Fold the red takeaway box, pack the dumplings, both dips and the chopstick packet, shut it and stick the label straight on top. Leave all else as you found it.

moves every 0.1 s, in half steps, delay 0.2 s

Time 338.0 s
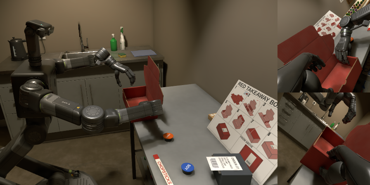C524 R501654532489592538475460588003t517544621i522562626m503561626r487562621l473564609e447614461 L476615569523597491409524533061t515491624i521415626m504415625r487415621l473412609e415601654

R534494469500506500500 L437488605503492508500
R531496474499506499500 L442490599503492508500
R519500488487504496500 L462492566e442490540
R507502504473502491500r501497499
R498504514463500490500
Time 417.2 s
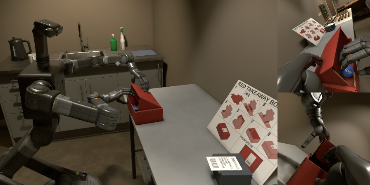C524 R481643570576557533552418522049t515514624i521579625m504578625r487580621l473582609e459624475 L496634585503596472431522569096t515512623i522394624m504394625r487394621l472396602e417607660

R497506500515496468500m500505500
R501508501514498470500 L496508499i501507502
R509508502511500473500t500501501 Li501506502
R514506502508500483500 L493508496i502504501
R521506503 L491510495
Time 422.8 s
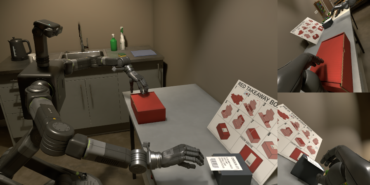C524 R549643421584555497554416498028t515525624i521569625m504569625r487569621l472571609e425606415 L495639584514598484434521572096t515512623i520398625m504394625r487394621l472396602e416607661

hold
hold
hold
Re496514499
Re491524498
R499498501e493528499
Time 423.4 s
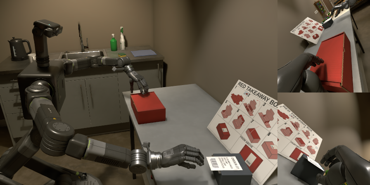C524 R550642421584554497554416498028t515525624i521569625m504569625r487569621l472571609e425606415 L495639584514598484434521572096t515512623i520398625m504394625r487394621l472396602e416607661

Re492528500
Re492528500
Re492530500
Re493532502
Re490530502
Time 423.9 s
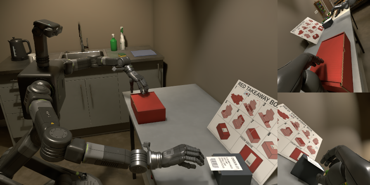C524 R550643421584555497555416498028t515525624i521569625m504569625r487569621l472571609e423613414 L495639584514598484434521572096t515512623i520398625m504394625r487394621l472396602e416607661

Re492530503
Re493530505
Re492532506
Re493534507
Re492536509
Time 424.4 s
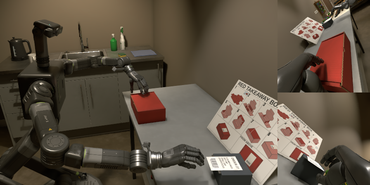C524 R550643421584555497555416498028t515525624i521569625m504569625r487569621l472571609e420620415 L495639584514598484434521572096t515512623i520398625m504394625r487394621l472396602e416607661

Re492538512
R497496503e495540514
Re497538516
Re497538519
Re497538519
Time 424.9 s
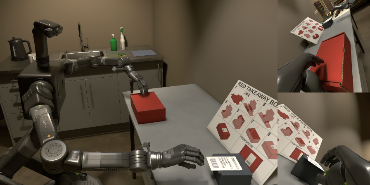C524 R550643421584555497555416498028t515525624i521569625m504569625r487569621l472571609e419630418 L495639584514598484434521572096t515512623i520398625m504394625r487394621l472396602e416607661

Re499534518
R506498503t500501500i500499500m500499500r500499500l500499500e508536527 L500488500
R524500500e529550554 L503464497
R538508500 L511444491504502504500
R540510501 L527436476515506511500
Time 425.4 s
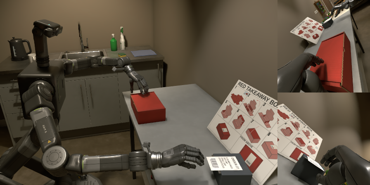C524 R551643421584555497554416498028t515526624i521568625m504568625r487568621l472571609e420639425 L495638584514598484434521572096t515512623i520398625m504394625r487394621l472396602e416606661

R535504500 L543434461522510517500e586442429
R530498497 L550434451525512520500e593432409
R525498499 L551434449527514521500
R524496500 L551436449525514520500
R520494502 L543444458522512517500
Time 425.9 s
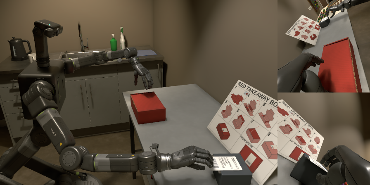C524 R561645421584555497555416498027t515526624i521568625m504568625r487568621l472570609e432645439 L505621576499600501439499579096t515512623i520398625m504394625r487394621l472396602e435593644

L524466476513506509500
R500494503 L507486495
hold
R496494504t500504500i500495500m500496500r500496500l500495500
Rt500505500m500495500r500495500
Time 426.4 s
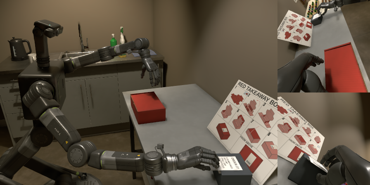C524 R564645420584555497555416498027t515526624i521568625m504568625r487568621l472570609e436644442 L511614570492599511444486582096t515512623i520398625m504394625r487394621l472396602e443585629

Ri500495500m500495500r500495500l500495500
Rt500504500i500495500m500495500r500495500l500495500
Rt500504500i500495500m500495500r500495500l500495500
Rt500504500i500494500m500495500r500495500l500495500
Rt499504500i500494500m500495500r500495500l500495500
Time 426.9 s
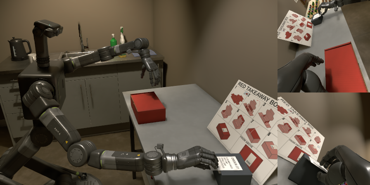C524 R564645421584555497555416498012t516532624i521560626m504560625r487560622l472562609e436644442 L511614570492599511444486582096t515512623i520398625m504394625r487394621l472396602e443585629

Rt499505500i500494500m500495500r500495500l500495500
Rt500505500i500495500m500495500r500495500l500495500
Rt500505500i500499499m500495500r500495500l500495500
Rt500507500m500500499
Rt501506498i500494498m500498498r500494500l500494500
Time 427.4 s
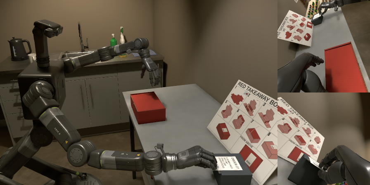C524 R563644421584554497554416498004t515536625i521555626m504555626r487553622l472555609e436644442 L511614570492599511444486582096t515512623i520398625m504394625r487394621l472396602e443585629

Rt501509496i499492498m500496498r501498499
Rt501509496r501497499
R497498503501500499500t501511496i499493498r501497499
R494490503501500496500r500498499
R492482503500500492500
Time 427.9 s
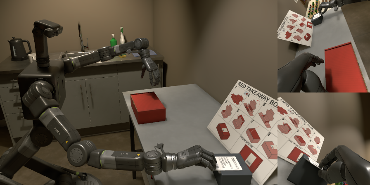C524 R563644421584554497554416498000t515538624i521553626m504554625r488551622l472549609e436644442 L511614570492599511444486582096t515512623i520398625m504394625r487394621l472396602e443585629

R487472502499500489500r500497498
R482462502499500486500m500498499
R476454503499500486500t501507498m500497499r500499500
R470454503499500486500
R463452502501500484500
